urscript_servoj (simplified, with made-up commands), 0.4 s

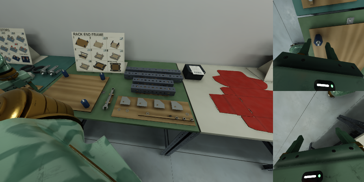R joints 41 121 -22 122 148 -99 47, 341 -457 208, 0 -1 -100, 0 100 -1, 110. L joints 123 138 -88 84 119 -128 -85, 35 725 69, 0 1 -100, 96 27 0, 49. Torso joints 220. Base. Head 42 46. Camera 179 54 449, 51 47 -72, 67 -74 0
right: servoj([0.7098, 2.1181, -0.3879, 2.1301, 2.5810, -1.7304, 0.8223])
right: rq_move(0)
left: servoj([2.1514, 2.4129, -1.5403, 1.4575, 2.0826, -2.2412, -1.4834])
left: rq_move(142)
set_torso([0.220])
set_base([0.000, 0.000, 0.0000])
set_head([0.7394, 0.7999])

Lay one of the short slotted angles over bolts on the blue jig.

right: servoj([0.7162, 2.1242, -0.3875, 2.1292, 2.5892, -1.7336, 0.8194])
left: servoj([1.9885, 2.4083, -1.4491, 1.5977, 2.2599, -2.2716, -1.2898])
set_torso([0.217])
set_base([0.000, 0.000, -0.0001])
set_head([0.7367, 0.7995])
